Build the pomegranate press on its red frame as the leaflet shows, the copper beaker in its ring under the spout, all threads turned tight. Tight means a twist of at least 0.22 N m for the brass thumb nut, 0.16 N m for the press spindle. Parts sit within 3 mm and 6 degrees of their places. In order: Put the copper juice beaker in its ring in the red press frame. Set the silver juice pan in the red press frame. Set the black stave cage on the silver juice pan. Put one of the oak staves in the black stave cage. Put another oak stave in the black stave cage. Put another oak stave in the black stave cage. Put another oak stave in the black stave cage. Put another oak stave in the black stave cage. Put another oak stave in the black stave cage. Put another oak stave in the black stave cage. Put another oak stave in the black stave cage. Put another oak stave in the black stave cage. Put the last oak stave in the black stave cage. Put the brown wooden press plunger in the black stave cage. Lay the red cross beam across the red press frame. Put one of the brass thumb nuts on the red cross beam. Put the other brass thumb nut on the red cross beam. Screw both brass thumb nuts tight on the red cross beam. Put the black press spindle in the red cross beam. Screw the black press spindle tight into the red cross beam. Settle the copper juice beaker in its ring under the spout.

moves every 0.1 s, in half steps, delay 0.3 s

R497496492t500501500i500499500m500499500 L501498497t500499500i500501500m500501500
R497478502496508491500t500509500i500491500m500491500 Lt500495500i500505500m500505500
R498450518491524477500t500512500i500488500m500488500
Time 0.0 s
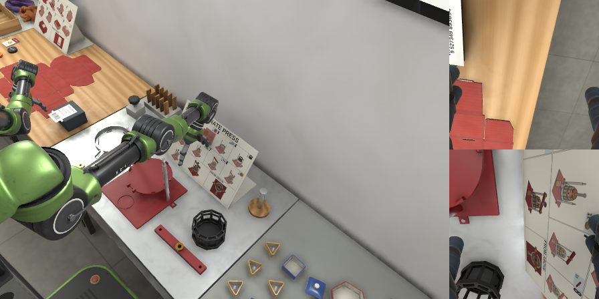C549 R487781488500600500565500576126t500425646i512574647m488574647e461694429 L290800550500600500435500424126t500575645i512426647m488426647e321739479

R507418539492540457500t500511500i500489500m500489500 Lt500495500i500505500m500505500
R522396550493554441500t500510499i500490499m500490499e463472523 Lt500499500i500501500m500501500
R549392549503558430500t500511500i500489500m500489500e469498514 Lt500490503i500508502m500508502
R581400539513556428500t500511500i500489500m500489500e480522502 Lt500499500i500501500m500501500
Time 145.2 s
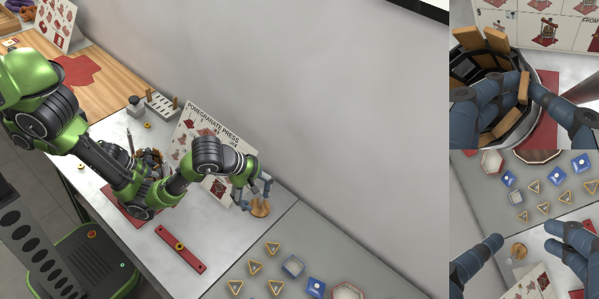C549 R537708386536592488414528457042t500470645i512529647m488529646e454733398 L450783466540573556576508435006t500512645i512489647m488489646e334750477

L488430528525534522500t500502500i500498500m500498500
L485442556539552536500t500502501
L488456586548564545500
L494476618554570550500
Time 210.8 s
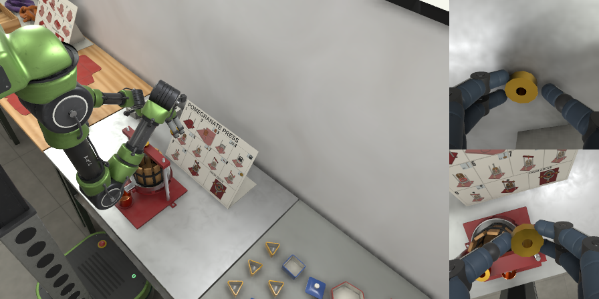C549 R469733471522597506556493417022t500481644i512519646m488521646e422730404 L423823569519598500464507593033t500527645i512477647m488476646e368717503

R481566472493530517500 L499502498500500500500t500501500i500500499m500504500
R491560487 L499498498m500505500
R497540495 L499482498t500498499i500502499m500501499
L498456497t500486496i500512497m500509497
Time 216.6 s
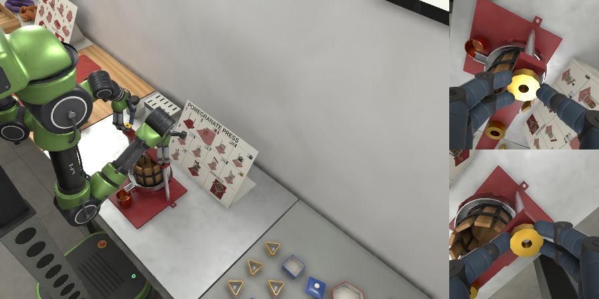C549 R461754458498600491503491400022t500480644i512519646m488520646e408729389 L421753497508599486550508586022t500521644i512481646m488483645e331730469

Rt500498500i500502500m500502500 Lt500502499i500498500m500498500
R497498499500498500500t500498500i500503500m500503500 L499500498501498502500t500503500i500497500m500497500
R496498501500454500500t500497500i500504500m500504500 L498502501505454507500t500503500i500496500m500496500
R494498499499406498500t500491500i500510500m500508500 L498504501509406513500t500509501i500490500m500488500
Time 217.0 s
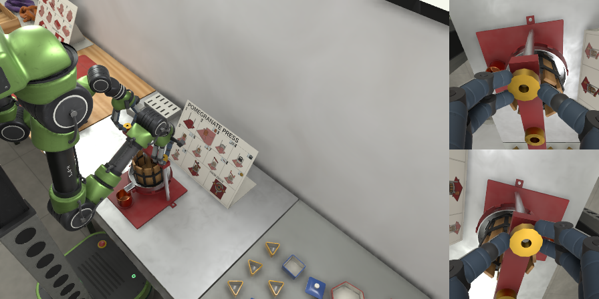C549 R462754458495600493458491410026t500478645i512520646m488522646e405728385 L421753496501599485585507552025t500523644i512479647m488482646e330730469

R493498500501370497500t500490500m500507500 L497504502513370518500i500492500
R498496497503362498500t500493500 L501502497514364520500t500506501m500492501
R523496487513398501500t500498500 L515498475518400509500t500501501i500498500
R549496473518444505500i500501501 L530496448523444501500
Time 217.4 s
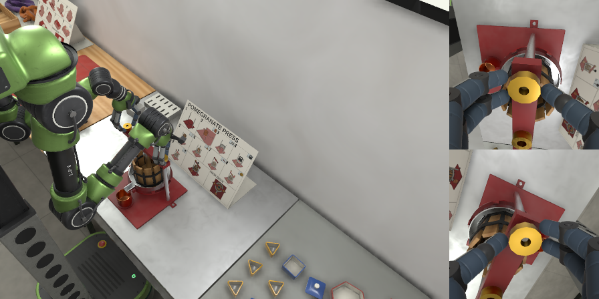C549 R461754458497600491486491401037t500472645i512526646m488527647e406729386 L421754497501599487566509575037t500528645i512473647m488475646e331730469

R557496456516480506500 L524496430519480499500
R542496442 L504498424
R511498434t500503500 L472498439
R477498435t500505500 L446500457t500497499
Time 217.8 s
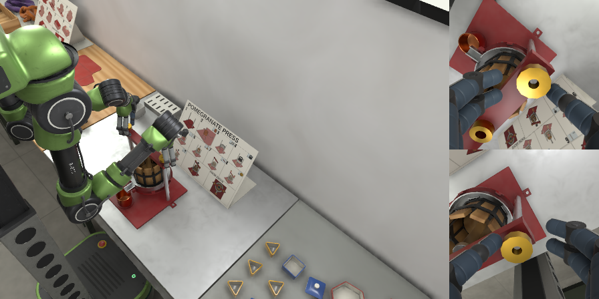C549 R466754456501600497539497408046t500467645i512531646m488531646e409729391 L424754493500600498517502598046t500532646i512469647m488470647e340730471

R447498454t500505500 L432498489
R427498482t500503500 L429500520t500499499
R432498521 L450500551
R451500549t500498501 L482502569t500503501
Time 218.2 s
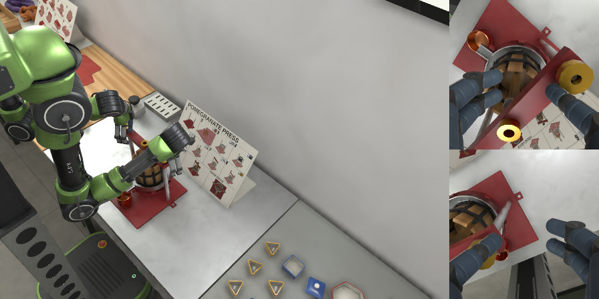C549 R469754446499600501540501408044t500469645i512531647m488531646e406729392 L422754483500600501517499599043t500530645i512469647m488470647e339730470

R489502561t500497500 L523502562t500504501
R522504560 L551502542t500505501
R551502538 L566500508t500505501
R564500512t500499500 L565500477
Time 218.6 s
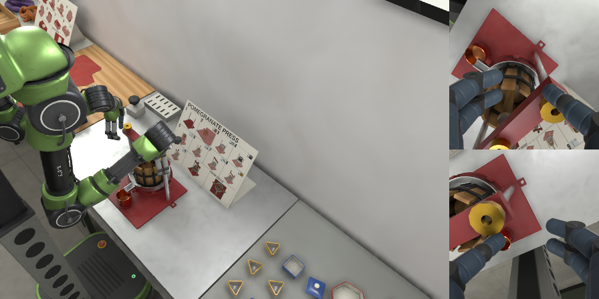C549 R458753449500600500540500409043t500471645i512531647m488531646e400728387 L413754490500600500516500599041t500528645i512469647m488470647e331730470

R560500478 L541500447
R541500450 L511500434
R509498435t500503500 L472498439t500497500
R476498437t500504500 L446498457
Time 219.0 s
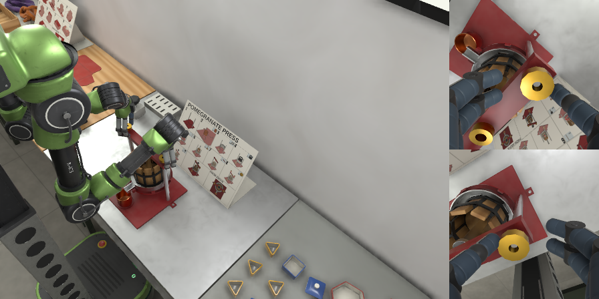C549 R466754456500600499541500409048t500465646i512531647m488531646e407729391 L423754493500600500516500599049t500535646i512469647m488470647e339730470

R446498457t500505500 L432498489t500494499
R427498482 L430500522
R432498521 L450502551
R453500547 L483502567
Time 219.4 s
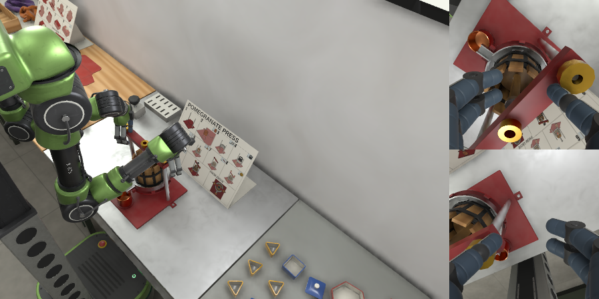C549 R469754446499600500540500408044t500469645i512531647m488531646e406729392 L422754483500600501518499598045t500531646i512469647m488470647e339730470

R489502561t500498500 L522502563t500504501
R522502560t500496500 L551502542t500505501
R550502541 L566500511t500506501
R565500513 L566500476t500504501
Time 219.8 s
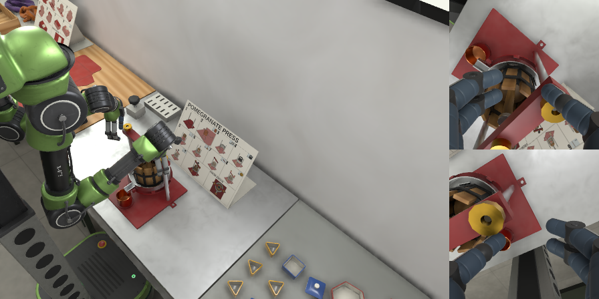C549 R458753449500600500540500408043t500471646i512531647m488531646e400728387 L414754490500600500517500599040t500527645i512469647m488470647e331730470

R562500477 L542500449
R542500449 L512500433t500498500
R508498434 L474498438t500497500
R474498438t500503500 L446498457t500495499
